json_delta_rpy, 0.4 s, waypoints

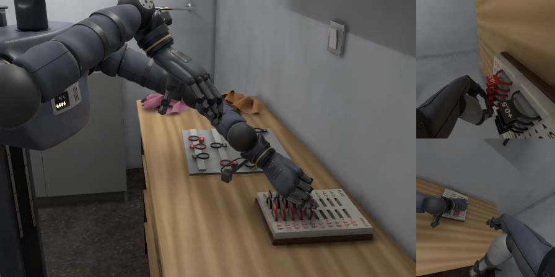R 494 -120 314, 0 0 -100, 100 0 0, 96, tips 15 -12 123, 21 106 124, 4 106 125, -13 107 122, -28 104 102. L 743 31 73, 75 32 -58, -40 92 -1, 9, tips 15 -30 124, 15 -64 126, 7 -44 64, -10 -42 57, -22 -41 52. Base. Camera 782 -933 627, -27 88 -39, 95 30 3

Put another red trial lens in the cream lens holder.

{"right": {"position": {"x": 0.0, "y": 0.0, "z": 0.1}}, "left": {"position": {"x": -3.5, "y": -1.2, "z": -2.5}, "rotation": {"roll": 0.0, "pitch": 0.1, "yaw": 0.0}, "grip": 0.17, "thumb": {"thumb_x": -0.1, "thumb_y": 4.1, "thumb_z": 0.0}, "index": {"index_x": 0.1, "index_y": -5.2, "index_z": -0.1}, "middle": {"middle_x": 0.0, "middle_y": 0.0, "middle_z": 1.0}, "ring": {"ring_x": 0.0, "ring_y": -0.1, "ring_z": 0.9}, "little": {"little_x": 0.5, "little_y": 0.4, "little_z": 0.5}}}
